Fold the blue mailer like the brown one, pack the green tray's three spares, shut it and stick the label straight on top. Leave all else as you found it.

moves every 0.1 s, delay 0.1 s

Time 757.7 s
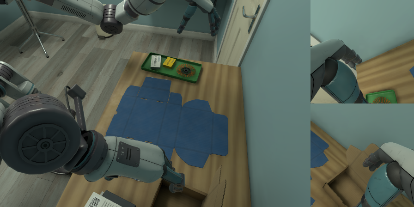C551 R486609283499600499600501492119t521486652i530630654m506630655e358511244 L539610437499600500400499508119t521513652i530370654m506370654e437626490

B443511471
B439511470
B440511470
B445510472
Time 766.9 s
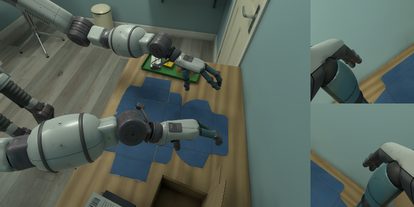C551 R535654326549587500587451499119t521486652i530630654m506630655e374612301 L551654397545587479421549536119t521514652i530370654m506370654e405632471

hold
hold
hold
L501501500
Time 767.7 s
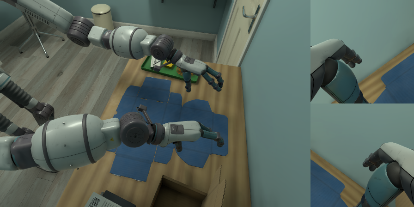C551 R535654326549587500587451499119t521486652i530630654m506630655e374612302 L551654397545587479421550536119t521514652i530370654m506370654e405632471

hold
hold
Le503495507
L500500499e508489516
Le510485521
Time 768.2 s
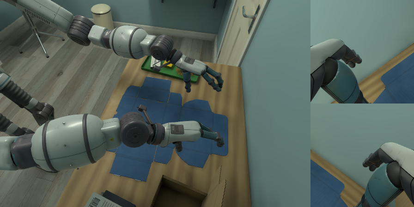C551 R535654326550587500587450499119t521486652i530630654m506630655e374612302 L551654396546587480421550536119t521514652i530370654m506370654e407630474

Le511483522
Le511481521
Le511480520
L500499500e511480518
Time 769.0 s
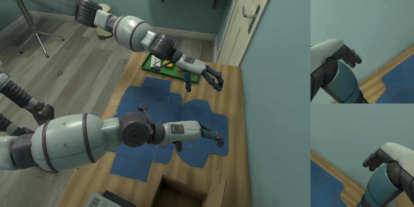C551 R535654326549587500587451499119t521486652i530630654m506630655e374612302 L551654396546587480421550536119t521514652i530370654m506370654e415614488

Le510477510
Le510477509
Le507481506
L500500501
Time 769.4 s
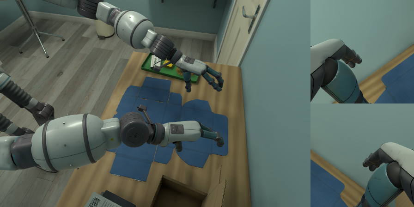C551 R535654326549587500587451499119t521486652i530630654m506630655e374612301 L551654396546587480421550536119t521514652i530370654m506370654e419605491

hold
hold
hold
hold
R501513498 L500513499
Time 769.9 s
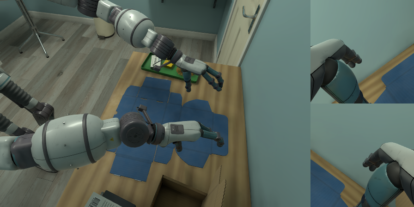C551 R535654326549587500587451499119t521486652i530630654m506630655e374612302 L551654397545587479421550536119t521514652i530370654m506370654e419605492

R502526498500500499500 L500525499
R502533498 L499531499
R503527498 L501523499499500499500
R501520499 L500518499
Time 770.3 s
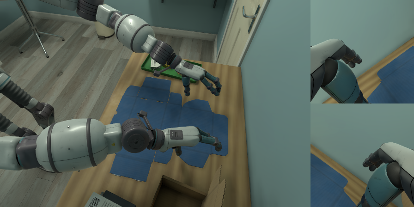C551 R536664325550587500587450499119t521486652i530630654m506630654e375616306 L551663396545587479421550536119t521514652i530370654m506370654e417610488

R499516500 L499515500500500500500
R500508500 L500507501
hold
R500500500
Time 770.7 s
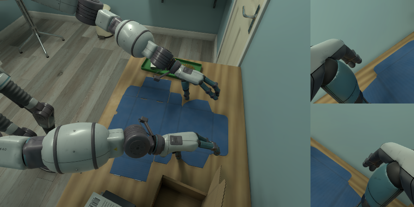C551 R536670325550586500586450499119t521486652i530630654m506630654e375617308 L551668396546586479421550536119t521514652i530370654m506370654e417612486

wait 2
L500501500
hold
R499499500
Lt500502500
hold
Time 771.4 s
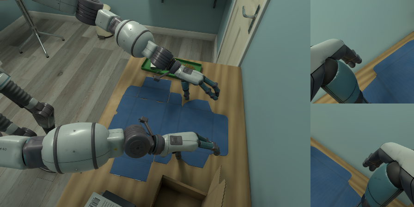C551 R535670325550586500586450499119t521486652i530630654m506630654e375618307 L551668396545587479421550536119t521513652i530370654m506370654e417612486

hold
hold
R501501500 Lt501502499
R501502500 L500502500
R501503500
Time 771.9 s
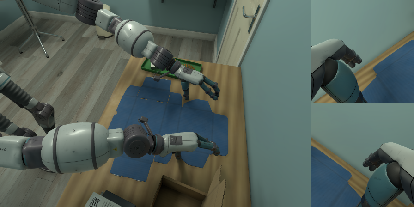C551 R535670325550586500586450499119t521486652i530630654m506630654e375618308 L551668396545587479421550536119t521514652i530370654m506370654e417612486

hold
hold
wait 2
R500501500
R501502500 L501501500
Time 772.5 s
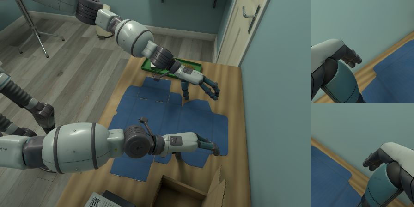C551 R535670325550586500586450499119t521486652i530630654m506630654e375618308 L551668396545587479421549536119t521513651i530370654m506370654e417612486

R501502500
R501502500 Lt502502499
Lt501501499
Lt502499500
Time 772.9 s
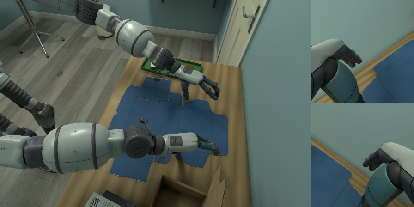C551 R536671325550587500587450499119t521486652i530630654m506630654e375618308 L551668396545587479421550536119t522514651i530370654m506370654e417612486

Lt503497501
Lt503495502
Lt502494502
R491503502500501502500 L491501501501500502500t500495501
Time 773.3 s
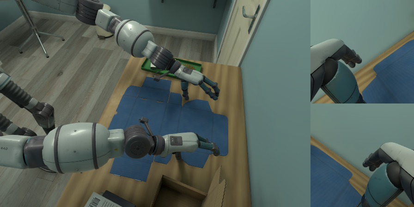C551 R536671325550587500587450499119t521486652i530630654m506630654e375618308 L551668396545587479421550536119t524511652i530370654m506370654e417612486

R475505506499501506500 L475502504503500506500
R466506508499500509500 L466502507504500508500t498502500
R467506508500500510500t501496499 L467503506504500509500t498506499
R471506507500500509500t501496499 L471503505503500508500t498506499
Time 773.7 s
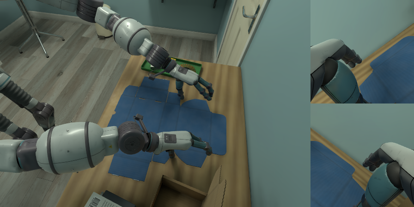C551 R525672327541591499591459499119t521488652i530630654m506630654e368620301 L540669398538591483417541538118t523509653i530370654m506370654e415611496

R472505507500500506500e484501482 L473503505502500506500e496494522
R470503507t500499500 L471503507
R469503507501499502500 L470501507t500502499
R469502507 L469501507500501501500
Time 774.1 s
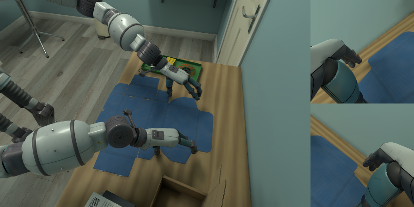C551 R513673330535594498594465499119t521487652i530630654m506630654e360622294 L528670401532594486415535539119t521512652i530370654m506370654e412611506

R470502507t500498499 L470501507
R470501508 L471500507t500502500e488503522
R469501506 L470500507e488503521
R469501507t501498500 L470500506e488503520
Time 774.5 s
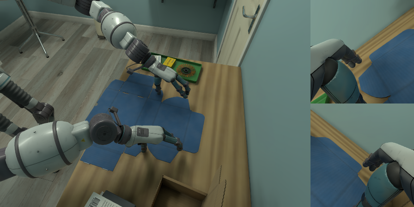C551 R500674334534594499594466499119t521486652i530630654m506630654e350626288 L515670404531594485415534539119t521514651i530370654m506370654e406613516

R469502507500500500500t501499500 L470501506e487504519
R478501505 L478500505t500499500e491502514
R490502502
hold
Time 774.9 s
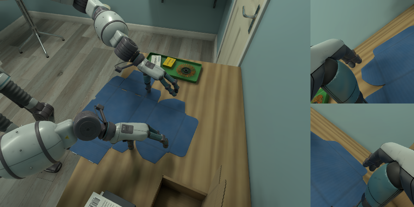C551 R489673336534594499594466499119t522487652i530630654m506630654e343628285 L504670406531594485415535539119t521514652i530370654m506370654e402614522

hold
hold
L499500500
hold
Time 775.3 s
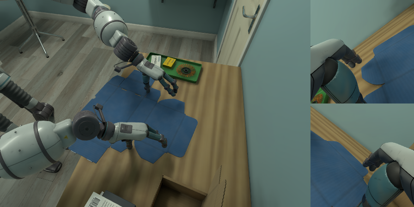C551 R489673336534594499594466499119t522486652i530630654m506630654e343627285 L504670406531594485415534539119t521514651i530370654m506370654e402614522

hold
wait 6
Rt500499499
hold
Rt502498499
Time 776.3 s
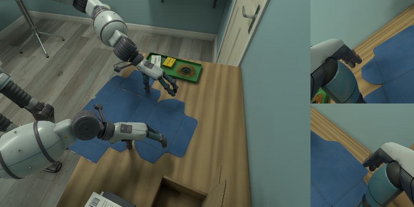C551 R489674336534594499594466499119t521486652i530630654m506630654e343628285 L504670406531594485415534539119t521514651i530370654m506370654e402614522

Rt501498499
Rt500498499
Rt499498499
Rt499497499
Rt503496498
Rt501495498
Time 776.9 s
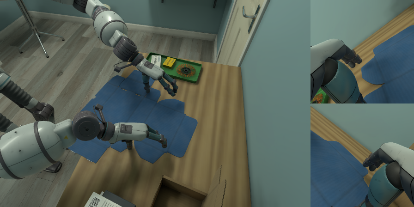C551 R489674336534594499594466499119t521485651i530630654m506630654e343628285 L504670406531594485415534539119t521514651i530370654m506370654e402614522

Rt503496498
Rt499497499
Rt502497499
Rt498498499
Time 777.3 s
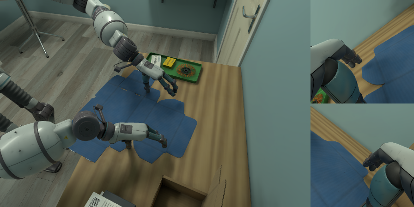C551 R489674336534594499594466499119t523481649i530630654m506630654e343628285 L504670406531594485415534539119t521514651i530370654m506370654e402614522

Rt502498500
Rt499500500
Rt502500500
R500501500t502501500
Rt501502501
Rt503503501
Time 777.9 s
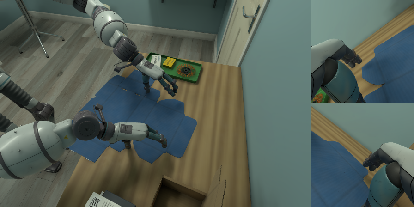C551 R489674336534594499594466499119t523481649i530630654m506630654e343627285 L504670406531594485415534539119t521514651i530370654m506370654e402614522

Rt501504502
Rt501504502
Rt501504502
Rt504504501
Rt504505501
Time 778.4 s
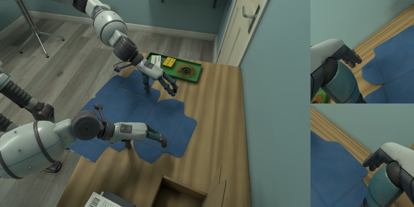C551 R489673336533594499594467499119t524483651i530630654m506630654e344627285 L504670406531594485415534539119t521514651i530370654m506370654e402614522

Rt502505501
Rt502504501
Rt501504501
Rt500504501
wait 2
Rt499503501
hold
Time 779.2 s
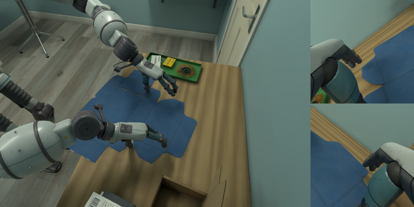C551 R489673336533594499594467499119t526490652i530630654m506630654e344627285 L504670406531594485415534539119t521514651i530370654m506370654e402614522

hold
Rt498503500
hold
hold
hold
Rt499500500
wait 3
Rt498500499
hold
Rt498501500
Rt500501500
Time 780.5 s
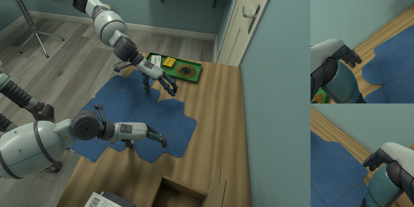C551 R489673336533594499594467499119t525490651i530630654m506630654e343627285 L504670406531594485415534539119t521514651i530370654m506370654e402614522

Rt499501500
hold
hold
hold
Rt498501500
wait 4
Rt498501501
hold
Rt497501500
hold
hold
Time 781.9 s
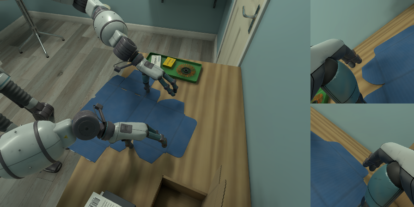C551 R489673336534594499594466499118t523491651i530630654m506630654e344628285 L504670406531594485415534539119t521514651i530370654m506370654e402614522

hold
hold
hold
hold
hold
hold
Rt498500500
hold
hold
hold
hold
hold
Rt497501500
hold
hold
hold
Rt499500500
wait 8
Rt499500500
Rt499500500
Rt500500501
Rt500500501
Rt500499500
Rt500500499
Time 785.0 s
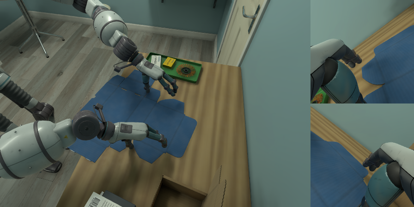C551 R489673336534594499594466499117t522492652i530630654m506630654e344627285 L504670406531594485415534539119t521514651i530370654m506370654e402614522

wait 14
Rt501500500
hold
hold
hold
hold
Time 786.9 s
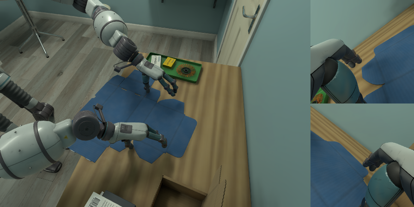C551 R489673336534594499594466499118t522491651i530630654m506630654e343627285 L504670406531594485415534539119t521514651i530370654m506370654e402614522

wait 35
R501500500t501500501 L510492494500503500500
R502498499 L521486488500507500500
R500497496t501500500 L530488483500511500500
R497499494t499497501 L531498482500514500500
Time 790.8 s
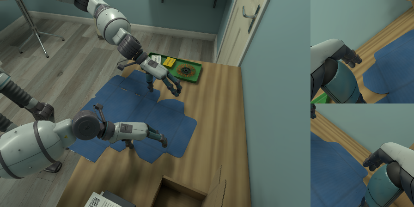C551 R489673335534594499594466499118t523491652i530630654m506630654e343627285 L511667402529594483419534547119t521514651i530370654m506370654e408609517

R497501496t498495500 L528503483500513500500
R498502499 L523506487500510500500e520478479
R498502502 L514510492e512488485
R497501502 L507512498499502500500e504499491
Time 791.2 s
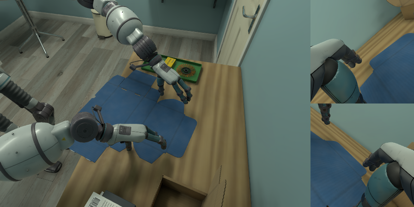C551 R488673334534594499594466499119t521487652i530630654m506630654e342627284 L521669396527594479426534559119t521514651i530370654m506370654e416601509

L501509500
hold
L500500500
hold
hold
